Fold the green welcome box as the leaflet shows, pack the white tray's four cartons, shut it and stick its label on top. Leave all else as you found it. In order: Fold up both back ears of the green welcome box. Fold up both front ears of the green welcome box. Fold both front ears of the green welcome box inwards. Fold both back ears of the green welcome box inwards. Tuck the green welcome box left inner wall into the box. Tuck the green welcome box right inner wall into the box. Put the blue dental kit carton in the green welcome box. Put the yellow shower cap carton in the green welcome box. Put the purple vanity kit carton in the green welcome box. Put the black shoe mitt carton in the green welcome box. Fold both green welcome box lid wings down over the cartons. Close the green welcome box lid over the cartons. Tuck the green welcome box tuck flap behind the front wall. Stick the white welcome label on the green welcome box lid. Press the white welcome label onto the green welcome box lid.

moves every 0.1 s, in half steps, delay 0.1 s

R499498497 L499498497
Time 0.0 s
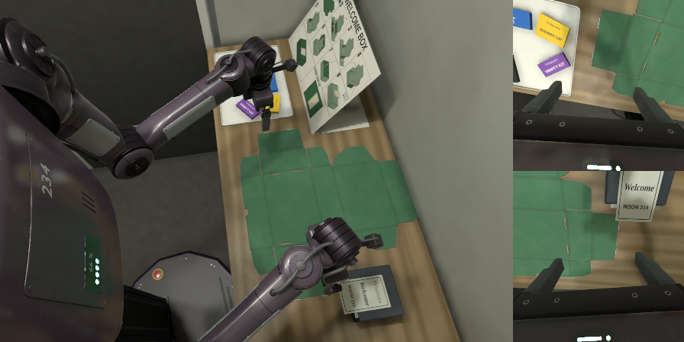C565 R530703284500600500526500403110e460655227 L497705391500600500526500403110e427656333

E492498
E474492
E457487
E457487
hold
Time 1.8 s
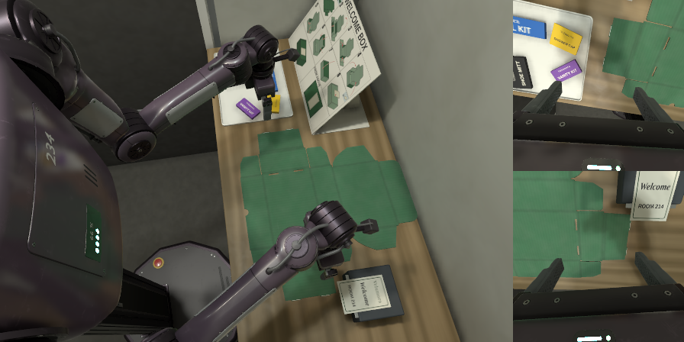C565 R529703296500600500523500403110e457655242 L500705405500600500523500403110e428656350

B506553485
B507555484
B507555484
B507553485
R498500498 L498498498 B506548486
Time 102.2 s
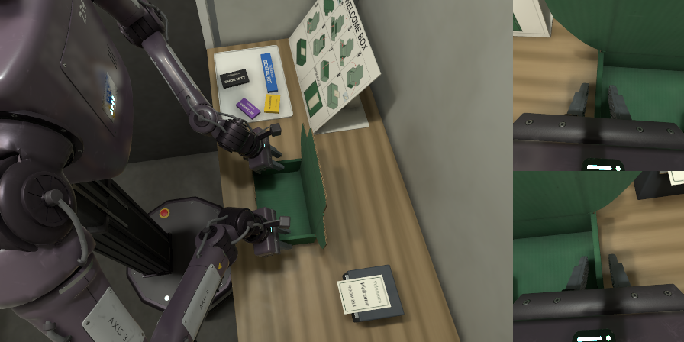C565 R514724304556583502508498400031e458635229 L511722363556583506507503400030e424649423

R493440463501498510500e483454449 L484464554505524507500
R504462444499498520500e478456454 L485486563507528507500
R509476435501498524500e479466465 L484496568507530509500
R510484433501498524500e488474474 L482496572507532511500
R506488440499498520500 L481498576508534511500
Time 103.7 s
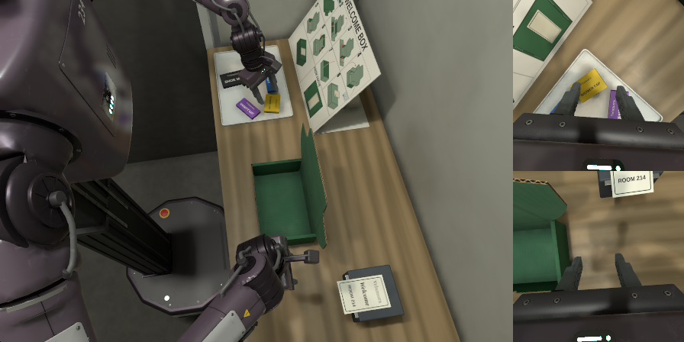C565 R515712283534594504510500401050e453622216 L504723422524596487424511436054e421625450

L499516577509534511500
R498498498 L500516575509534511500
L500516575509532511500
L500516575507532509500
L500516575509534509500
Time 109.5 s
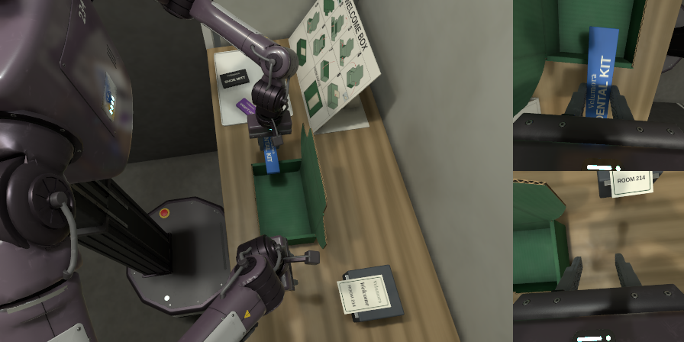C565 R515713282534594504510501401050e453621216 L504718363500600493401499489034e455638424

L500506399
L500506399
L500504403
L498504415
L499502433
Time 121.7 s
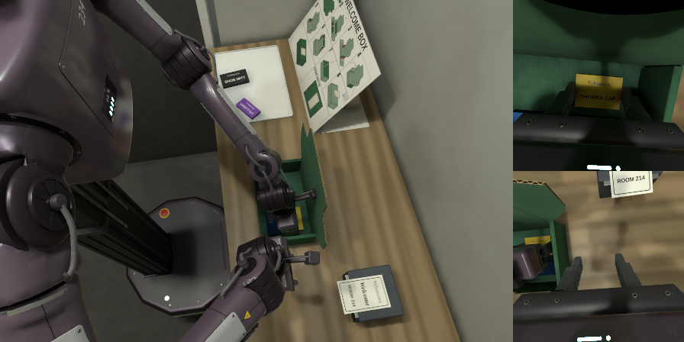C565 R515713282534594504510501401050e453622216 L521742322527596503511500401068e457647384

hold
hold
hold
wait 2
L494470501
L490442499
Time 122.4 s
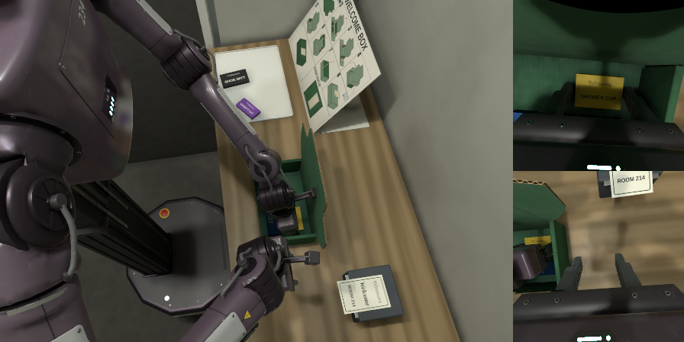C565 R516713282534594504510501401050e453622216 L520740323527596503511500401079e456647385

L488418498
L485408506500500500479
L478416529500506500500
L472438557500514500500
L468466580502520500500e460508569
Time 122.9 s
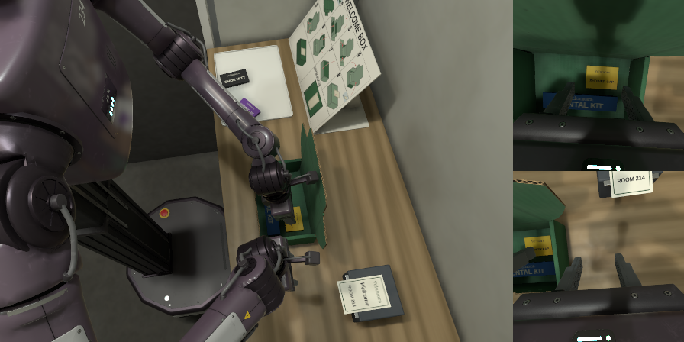C565 R516713282534594504510501401050e453622216 L516720326527596502507500400065e451650394

L464486594502524500500e461498579
L464496600500526500500e458492583
L464500600500526500500e458486583
L464498598500526500500e460478581
L464498596500526500500e464468582
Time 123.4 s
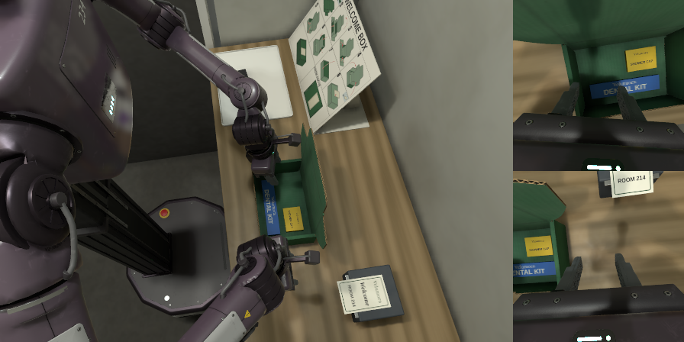C565 R516713282534594504511501401050e453622216 L506717354527596495481500402058e436648421

L462498596500524502500e466460580
L464498598500524502500
L464498598500526500500
L464500596500526500500
L464504596500526500500
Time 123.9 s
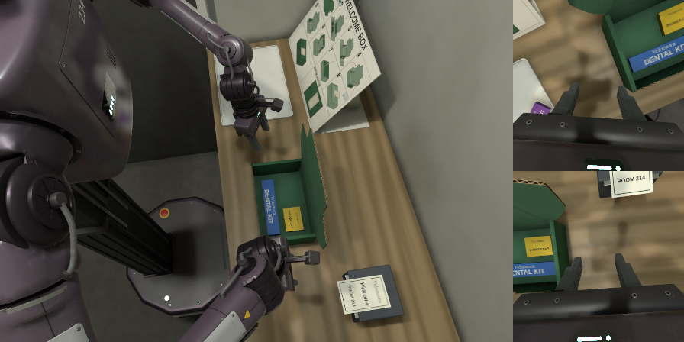C565 R516713282534594504510501401050e453622216 L497716381525596488458500409058e426634443

L466512596500526500500
L472524595500526500500
L475534591500524500500
L477540590500524500500
L480542586500524500500
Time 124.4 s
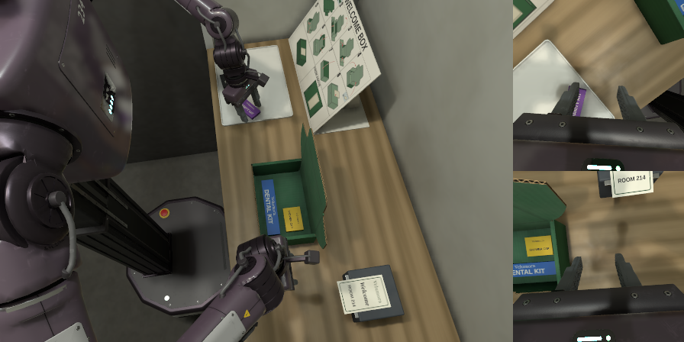C565 R515713282534594504510501401050e453622216 L490722404522596483439500420058e419622452

L483536576500522500500
L483528560500518500500
L489516533
hold
hold
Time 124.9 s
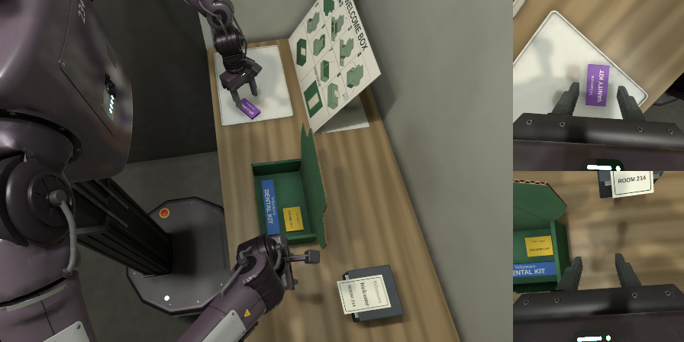C565 R516713283534594504510500401050e453622216 L487730419519596480428499431058e418618455

hold
hold
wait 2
L500498498
hold
hold
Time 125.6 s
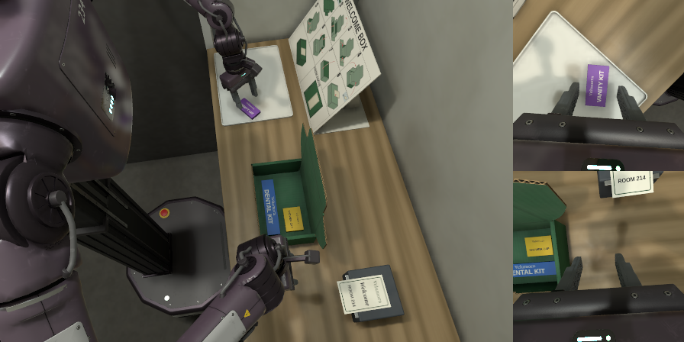C565 R515713282534594504510500401050e453622216 L487730419519596480428499430058e418618455

hold
L498526502500502498500
L498552502
L498554500
L500540500
L498520500
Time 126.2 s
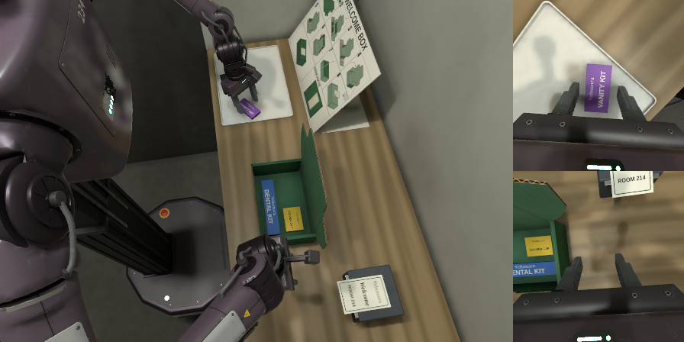C565 R515713282534594504510500401050e453622216 L487740419519596480428500431058e420624451

L498504500
hold
L498498498502500500473
hold
hold
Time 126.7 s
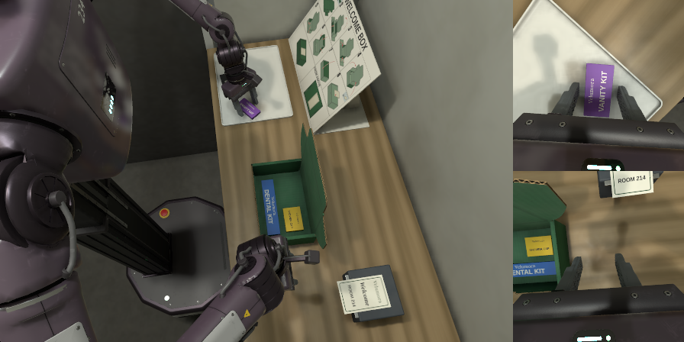C565 R515713282534594504510500401050e453622216 L487741419519596481428500431058e420625450

L498500500
hold
hold
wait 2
L498474500
L498446498
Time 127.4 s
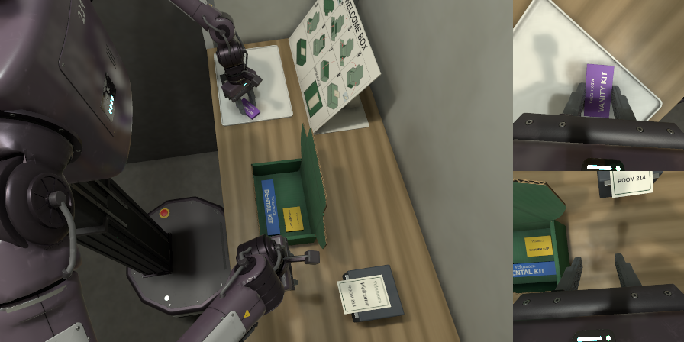C565 R515713282534594504510500401050e453622216 L487741419519596481428500431038e420625450

L503428482500494500500
L506424460498488500500e497468518
L511436437500480500500e503488507
L514454417500474500500
L519464408500470500500
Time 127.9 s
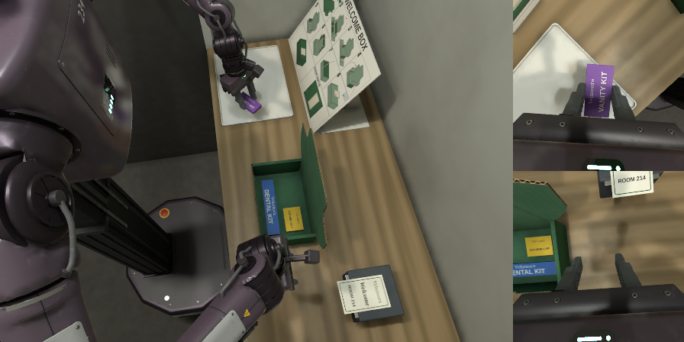C565 R515713283534594504510500401050e453622216 L489723409521596483436500423038e418619454

L521466408500470500500
L525474409500470500500
L531484409500470500500
L537496410500470498500
L541502411500472498500
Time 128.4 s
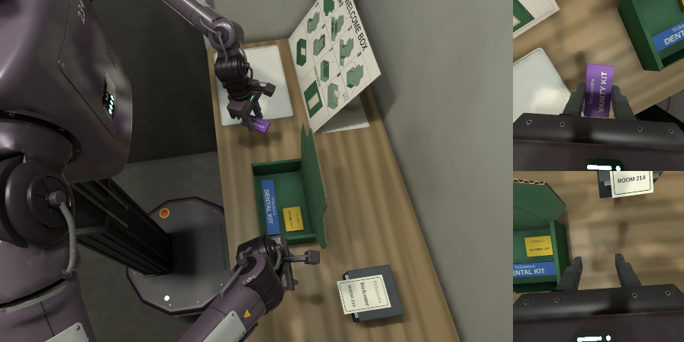C565 R515713282534594504510500401050e453622216 L495717386525596489458500409038e423631446

L543506411500472500500
L543506413500470500500
L543506413500470500500e548542420
L543506413500472498500
L542506415500472498500
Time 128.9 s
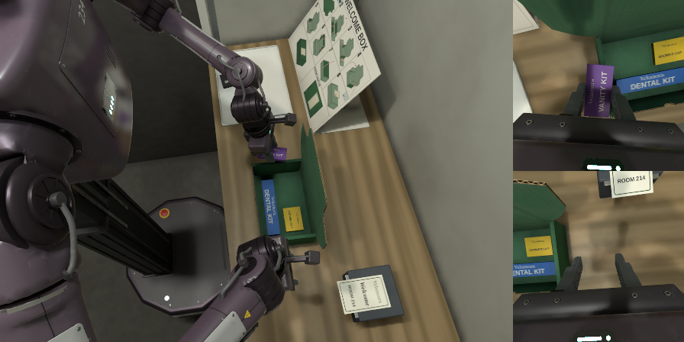C565 R516713282534594504510501401050e453622216 L509719360527596497488501401038e437648420

L538506418500472500500
L534502428498476500500
L526502445498482498500
L514500472500490498500
hold
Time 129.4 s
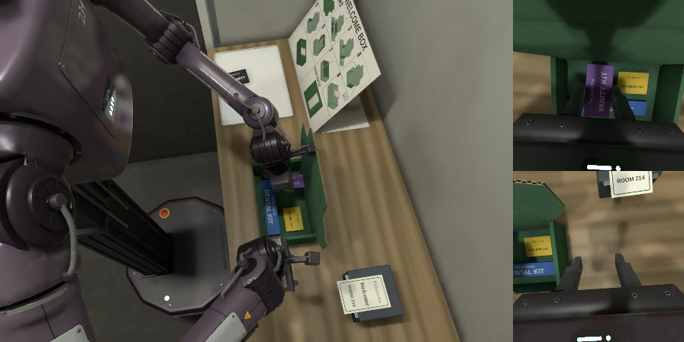C565 R516713282534594504510501401050e453622216 L518721340528596503510501400038e446650403

L498498502
hold
hold
hold
L500498502
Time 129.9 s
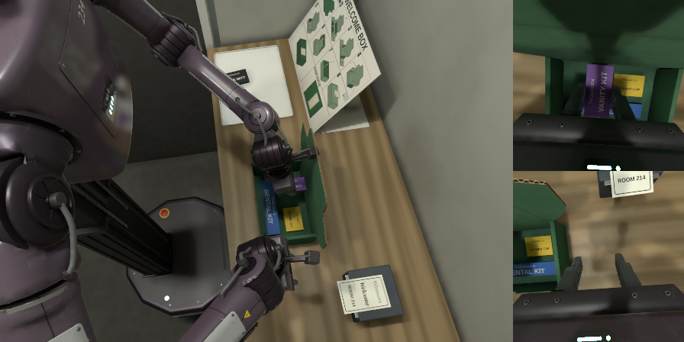C565 R515713282534594504511501401050e453622216 L519721340528596504510501401038e446650403

L499498504
hold
hold
hold
L498534502
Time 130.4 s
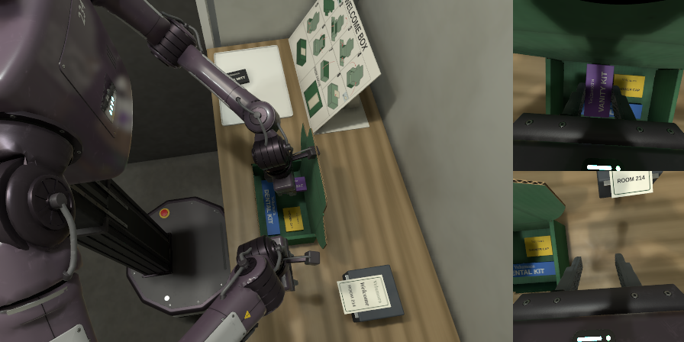C565 R516713282534594504510501401050e453622216 L519720340528596504510501400038e446650403

L498568502
L499578504
L500570502
L498558502e518494486
L498540502498500500510
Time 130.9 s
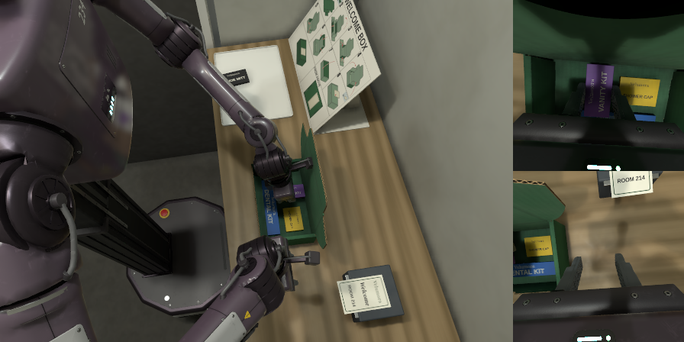C565 R516713282534594504510501401050e453622216 L519736340527596504510501401038e450649401

L498520502
hold
hold
hold
L498498502
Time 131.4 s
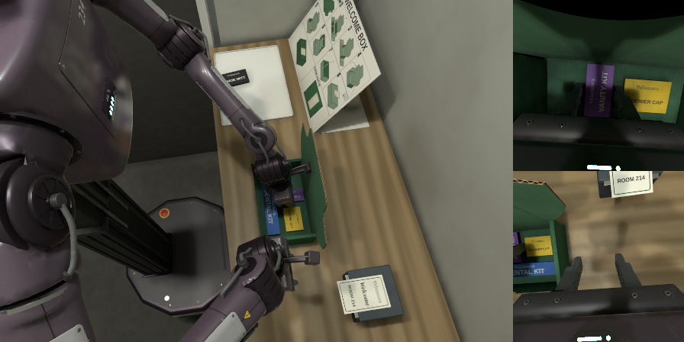C565 R515713282534594504511501401050e453622216 L519742341527596503510500401048e452649400

hold
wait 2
L494470501
L490440501
L486418500
L483408506500500500526
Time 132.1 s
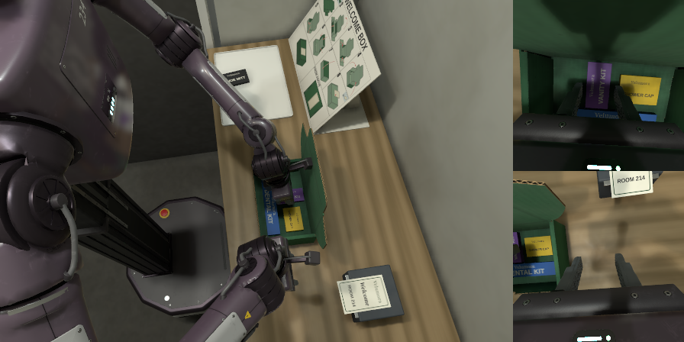C565 R516713282534594504511501401050e453622216 L517731340527596503510500400048e448650404

L475416531
L465438560502498500500
L458468583502496498500e448498555
L456488595500496498500e448488567
L455498601500496500500e444482569
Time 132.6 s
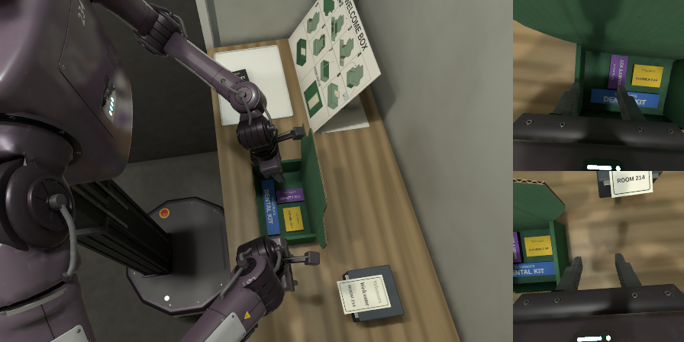C565 R515713282534594504510501401050e453622216 L510717354528596504512500401064e437651413

L456498599500496500500e444476565
L456498597500496500500e446470567
L454498597500496500500e450462568
L456500597502494498500
L458502597
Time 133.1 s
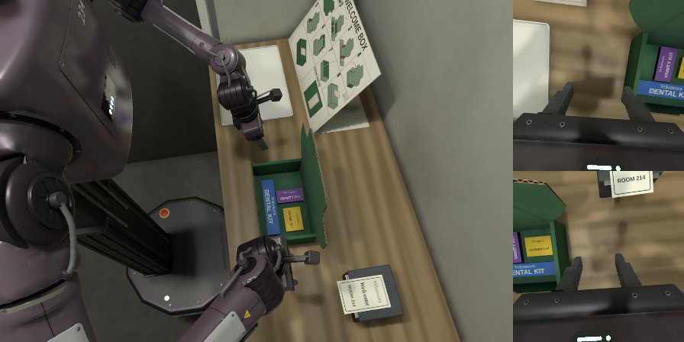C565 R515713282534594504511501401050e453622216 L498716381529596505515500401074e422643433

L460508597500496500500
L464514600500496500500
L466518600500496498500
L468520598500496498500
L466522598500496500500
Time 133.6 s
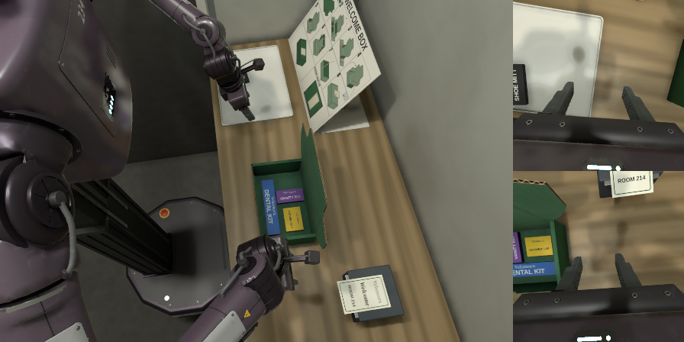C565 R515713282534594504511501401050e453622216 L488720408529595506519500402074e411626449

L468522598500496500500
L468522598500496498500
L468522596500496498500
L468520596500496498500
L468520595500496500500
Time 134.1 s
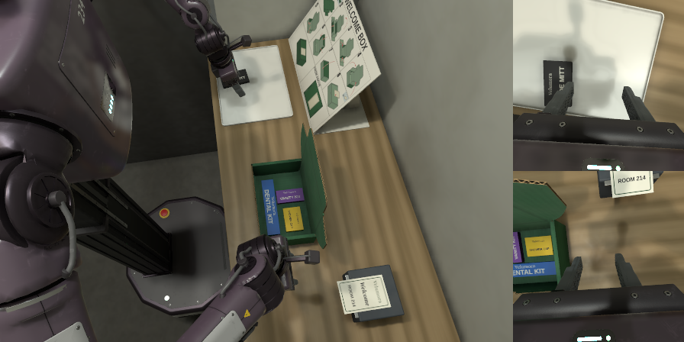C565 R515713282534594504510500401050e453622216 L480726435530595507523500403074e407611457

L470518583500496500500
L477514563
L487506537502498498500
hold
hold
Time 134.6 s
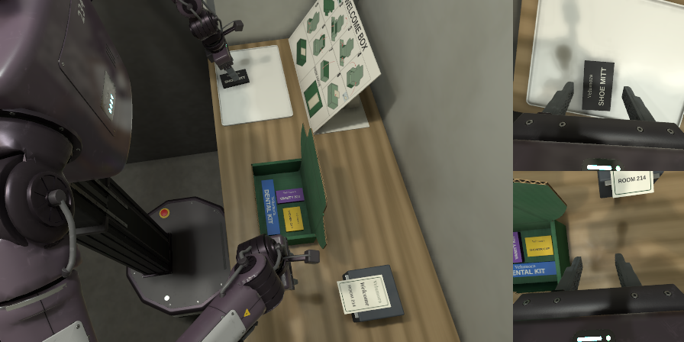C565 R515713283534594504510500401050e453622216 L475730452530595508526500403074e406606459

hold
hold
hold
L499500496
hold
hold
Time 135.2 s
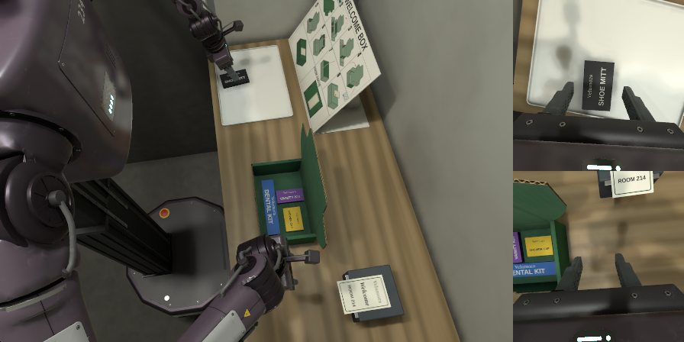C565 R515713283534594504510500401050e453622216 L475730452530595508526500403074e406606459

hold
L498524500500500502500e505524493
L498550502
L498552502
L496538499
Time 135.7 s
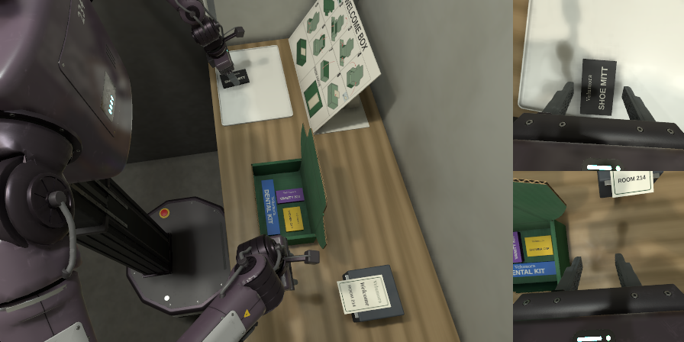C565 R515713283534594504511500401050e453622216 L475737452529595508526500403074e406611457

L498520498
hold
L498498500500498500500
L498496500500498500473
L498498500
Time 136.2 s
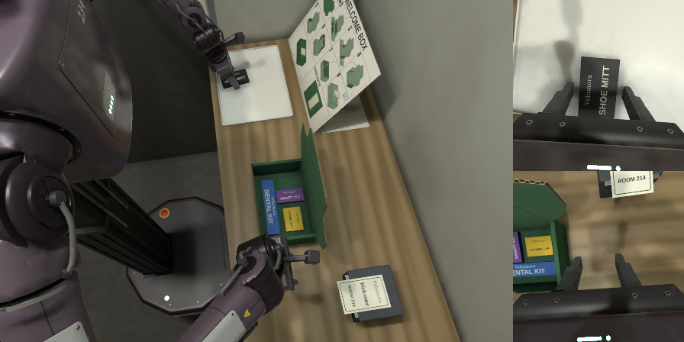C565 R515713282534594504510500401050e453622216 L475741452529595508526500404074e406616454

hold
hold
hold
hold
hold
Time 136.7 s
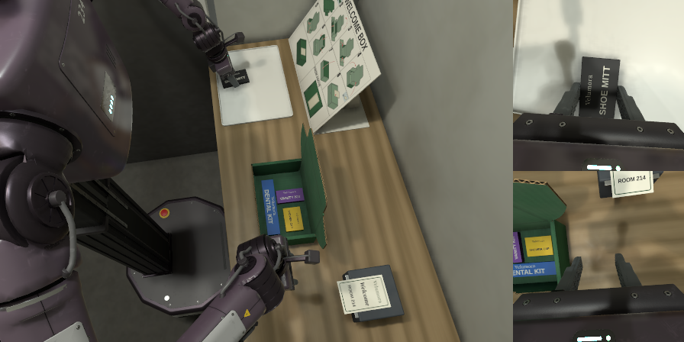C565 R515713283534594504510500401050e453622216 L475741452529595508526500404054e406616454

hold
L498498500500500500492
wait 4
L498498500
hold
L498498500
hold
hold
L498472498
L501444494
L505430477500502500500
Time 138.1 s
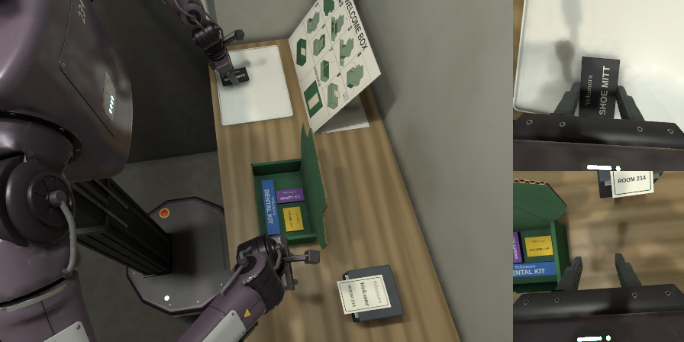C565 R516713283534594504510500401050e453622216 L475735452529595508526500404054e406611457

L513432451
L521450426500502500500
L527470409500504500500
L530480403500504500500
L528480401500504500500
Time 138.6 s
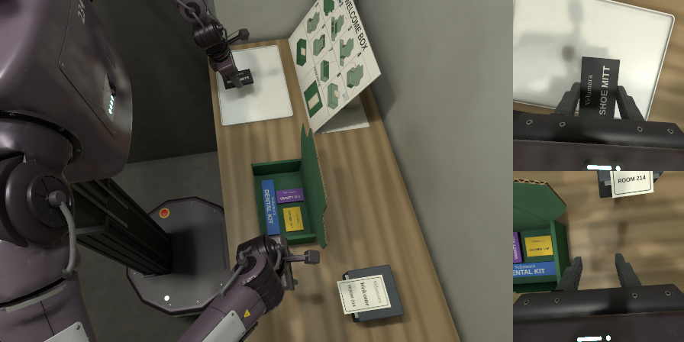C565 R515713282534594504510500401050e453622216 L481724432529595508524500403054e407610457

L528480401500504500500
L528480403498504500500
L528480403498504500500
L528482405500504500500e525558465
L528484403500504500500
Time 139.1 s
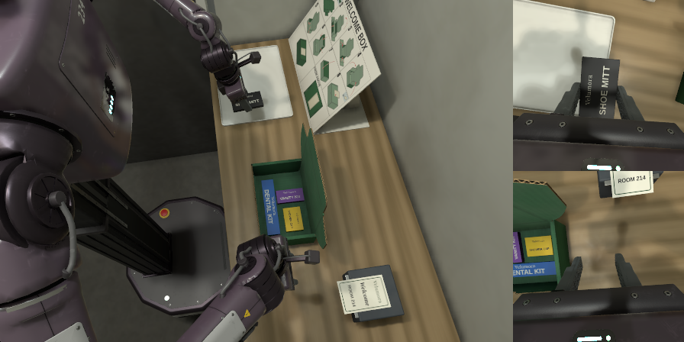C565 R516713282534594504510500401050e453622216 L489718405530595506520500402054e411625450

L530484403500504500500
L530490403500504500500
L530496403500504498500
L530502403500504498500
L532504405500504500500
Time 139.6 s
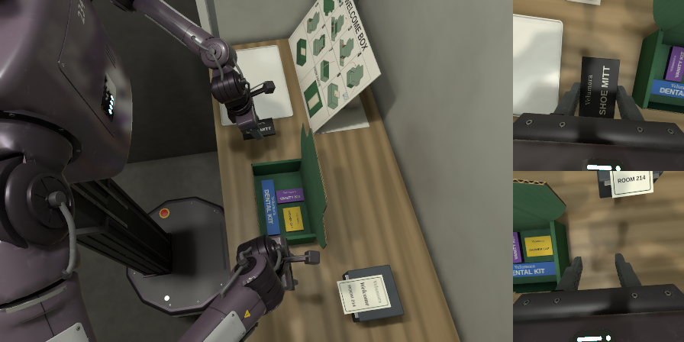C565 R516713282534594504510501401050e453622216 L497717381530595505517500401054e417639438

L532506404500504500500
L532506404498504500500
L530506403498504500500e561524440
L530506405500504500500
L531504407500504498500
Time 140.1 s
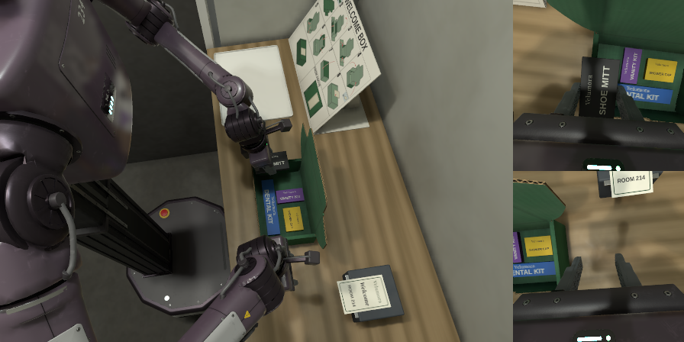C565 R516713282534594504510501401050e453622216 L507719352530595504513501401054e435650417

L529504409498504500500
L525504421498504500500
L519502438
L511500465
hold
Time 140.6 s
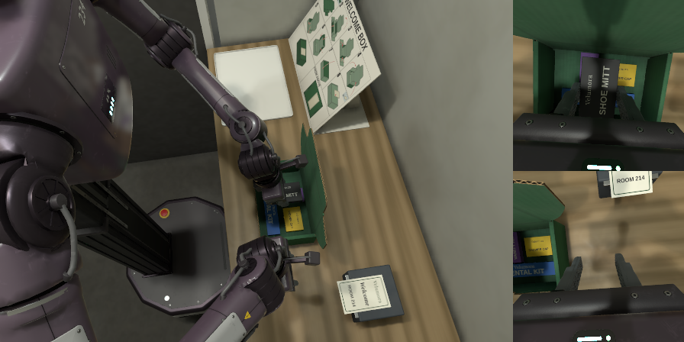C565 R516713282534594504510501401050e453622216 L513720333530595503510500401054e445651402

hold
hold
hold
hold
L498530500
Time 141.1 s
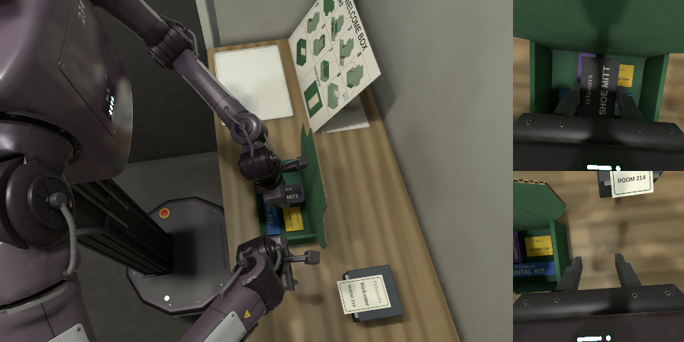C565 R515713282534594504511501401050e453622216 L513720333530595503510500401054e445651402

L496560501
L496566501
L498560502
L498548502
L498534502500500498510e516494488
